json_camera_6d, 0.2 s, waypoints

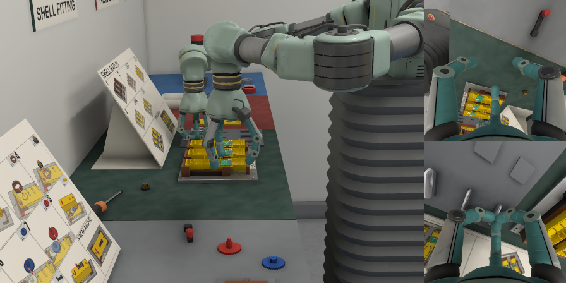R -50 -5 1653, 2 95 31, -4 31 -95, 0, tips 0 -9 132, 5 5 132, -5 5 132. L 34 33 1168, 2 95 31, -66 25 -71, 70, tips 0 44 147, 38 -21 147, -37 -21 147. Base. Camera 519, -3 -95 -31
{"right": {"position": [-0.050, -0.005, 1.653], "rotation": [0.999, -0.010, -0.047, -0.042, 0.309, -0.950], "gripper": 0.000, "thumb": [0.000, -0.009, 0.132], "index": [0.005, 0.005, 0.132], "middle": [-0.005, 0.005, 0.132]}, "left": {"position": [0.034, 0.033, 1.168], "rotation": [0.754, 0.184, -0.630, -0.656, 0.246, -0.713], "gripper": 0.070, "thumb": [0.000, 0.044, 0.147], "index": [0.038, -0.021, 0.147], "middle": [-0.037, -0.021, 0.147]}, "base": [0.000, 0.000, 0.000]}

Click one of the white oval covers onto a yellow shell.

{"right": {"position": [-0.050, -0.025, 1.645], "rotation": [0.999, -0.010, -0.047, -0.042, 0.309, -0.950], "gripper": 0.021, "thumb": [0.000, 0.012, 0.113], "index": [-0.018, -0.011, 0.103], "middle": [0.019, -0.011, 0.102]}, "left": {"position": [0.034, 0.033, 1.168], "rotation": [0.754, 0.184, -0.630, -0.656, 0.246, -0.714], "gripper": 0.070, "thumb": [0.000, 0.044, 0.147], "index": [0.037, -0.021, 0.147], "middle": [-0.038, -0.021, 0.147]}, "base": [0.000, 0.000, 0.000]}
